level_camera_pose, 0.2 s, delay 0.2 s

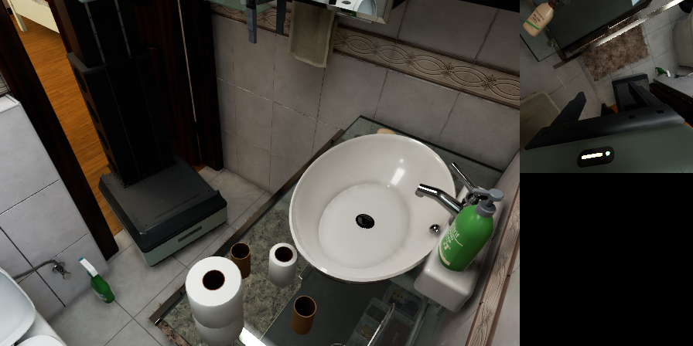R 24 421 1031, 0 100 0, -77 0 -64, 94. Camera 809, 1 69 72, 100 -1 0
R506605508500600500423500436094

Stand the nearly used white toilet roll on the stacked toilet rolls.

R506605488510599495431503428094
